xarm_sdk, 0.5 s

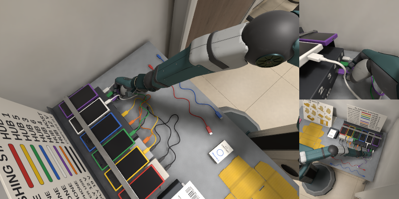R 621 492 33, 0 65 -76, 99 -8 -7, 3, tips 14 33 125, 17 58 127, 7 45 62. Base. Camera 311 502 719, 27 -16 -95, -64 -77 -5
arm.set_servo_cartesian([620.8, 491.6, 33.3, -174.9, -40.5, 82.2])
arm.set_gripper_position(29)
arm.move_thumb(13.7, 33.1, 124.8)
arm.move_index(17.1, 57.7, 126.7)
arm.move_middle(6.6, 45.1, 62.3)
base.move(0.0, 0.0, 0.0)

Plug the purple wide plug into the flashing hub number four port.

arm.set_servo_cartesian([618.0, 494.3, 35.9, -177.2, -44.6, 82.6])
arm.set_gripper_position(0)
arm.move_thumb(17.3, 54.0, 117.5)
arm.move_index(19.8, 34.6, 117.2)
arm.move_middle(6.6, 45.1, 62.8)
base.move(-0.1, 0.0, 0.0)
